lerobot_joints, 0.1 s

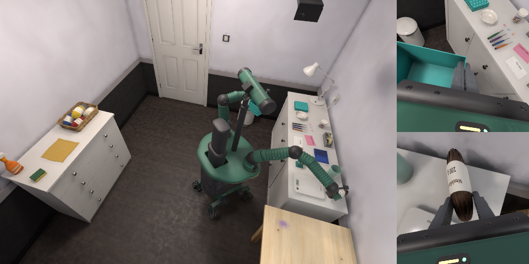R joints 45 43 -24 77 57 50 -80, 467 -686 54, 55 -13 -82, -24 -97 0, 43. L joints -9 -18 3 115 -15 45 26, 473 151 281, 64 6 -76, 10 -100 0, 1. Torso joints 478. Base. Camera -714 -749 1447, 31 58 -75, 89 -46 0
{"right_j1.pos": 45.1, "right_j2.pos": 43.5, "right_j3.pos": -24.1, "right_j4.pos": 77.0, "right_j5.pos": 57.4, "right_j6.pos": 50.2, "right_j7.pos": -80.1, "right_grip.pos": 39, "left_j1.pos": -9.4, "left_j2.pos": -17.9, "left_j3.pos": 3.4, "left_j4.pos": 114.8, "left_j5.pos": -15.3, "left_j6.pos": 45.4, "left_j7.pos": 25.5, "left_grip.pos": 1, "t1.pos": 477.6, "forward.pos": 0.0, "left.pos": 0.0, "turn_left.pos": 0.0}

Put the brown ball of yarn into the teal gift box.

{"right_j1.pos": 43.8, "right_j2.pos": 39.2, "right_j3.pos": -25.5, "right_j4.pos": 75.7, "right_j5.pos": 53.3, "right_j6.pos": 54.9, "right_j7.pos": -77.0, "right_grip.pos": 30, "left_j1.pos": -9.4, "left_j2.pos": -17.9, "left_j3.pos": 3.3, "left_j4.pos": 114.9, "left_j5.pos": -15.3, "left_j6.pos": 45.4, "left_j7.pos": 25.4, "left_grip.pos": 0, "t1.pos": 477.7, "forward.pos": -0.2, "left.pos": 0.2, "turn_left.pos": 0.0}
